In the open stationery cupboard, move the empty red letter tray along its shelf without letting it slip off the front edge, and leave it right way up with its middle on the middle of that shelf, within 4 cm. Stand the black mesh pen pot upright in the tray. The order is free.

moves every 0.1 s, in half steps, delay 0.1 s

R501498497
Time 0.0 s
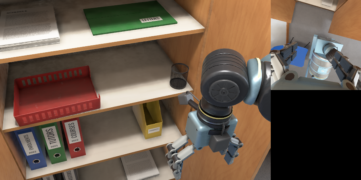C540 R538634338500600500595500530120

R493500505504500500500
R484504519510500503500
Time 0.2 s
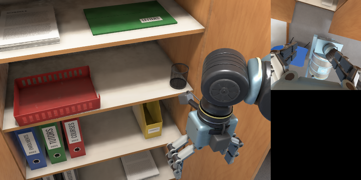C540 R538634338500600500595500530120

R471508541517500504500
R457512563524500508500
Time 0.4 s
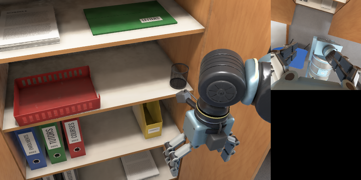C540 R536634340499600503595500530120

R447514580530500510500
R443516586534500511500
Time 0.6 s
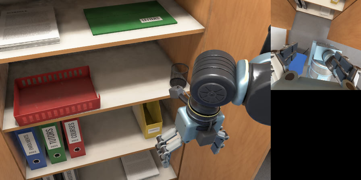C540 R530636349496599513595500530120

R440514589536502510500
R440514589536502510500
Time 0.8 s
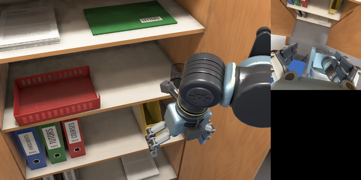C540 R524638358492597525595500530120

R440514591537500512500
R440516591537500512500
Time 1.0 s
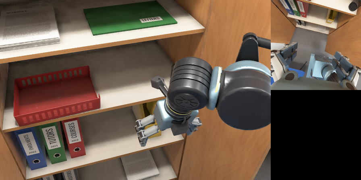C540 R518640368489593536596500529120

R440514589537500512500
R440514589538500511500
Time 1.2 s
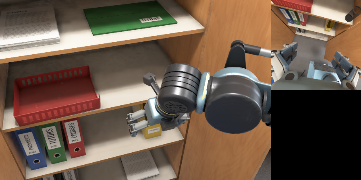C540 R513641376486589544596500529120

R440514591538500511500
R440514589537500512500
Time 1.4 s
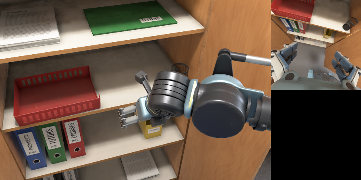C540 R505643388483579558596500529120

R441514586534500511500
R444512583534500511500
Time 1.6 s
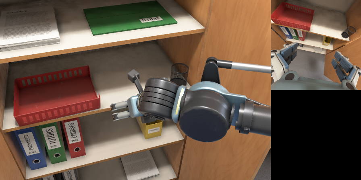C540 R499645397480571567596500529120

R453510569529500508500
R467506549522500507500
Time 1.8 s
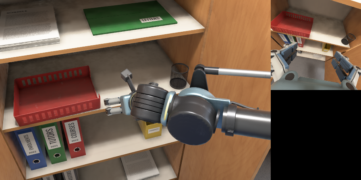C540 R494646404478565573596500529119

R480502527512500504500
R493500509
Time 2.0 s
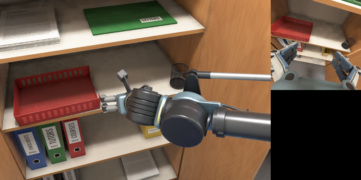C540 R490647411476557579596500529119

R497498499503500501500
hold
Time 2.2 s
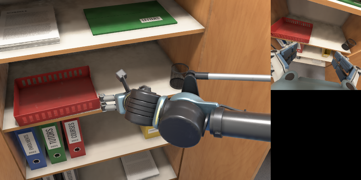C540 R489647412476556579596500529120

R500498496
R496502500500496500500
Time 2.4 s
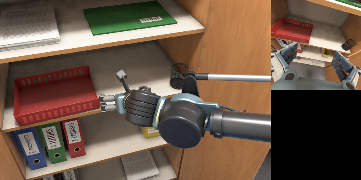C540 R489647412476556579596500529120

R489506504501490502500
R478510515501482504500
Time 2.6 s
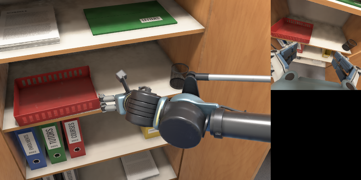C540 R489648412475556579595500531120

R467516521502472506500
R460522526504466505500
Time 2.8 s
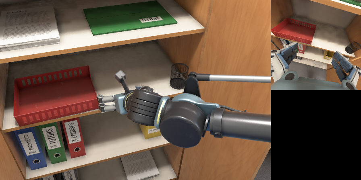C540 R486649414468555577593501538120

R459524526504464505500
R459524526502462506500
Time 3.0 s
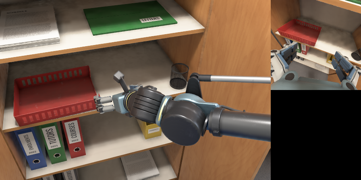C540 R483651416460554574589502546120

R457522529503462507500
R457522529503462507500
